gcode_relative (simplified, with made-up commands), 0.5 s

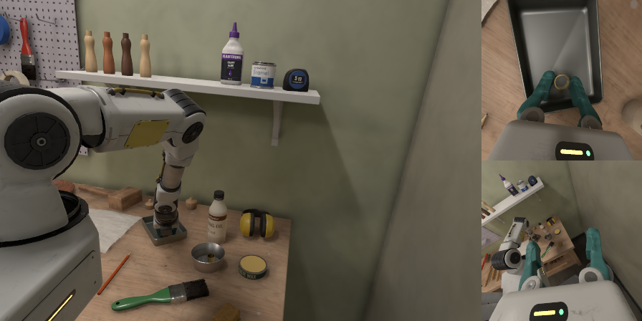R 361 -57 647, 29 89 -34, 93 -34 -12, 72. L 49 687 23, -17 48 -86, 95 32 0, 21. Camera 338 -107 552, -8 95 -31, 99 11 8

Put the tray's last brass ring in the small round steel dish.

T1 G91 G1 X-0.7 Y0.2 Z0.2
T2 G91 G1 X27.7 Y-21.2 Z64.5 A-3.5 B-0.4 C-13.3 S10.5
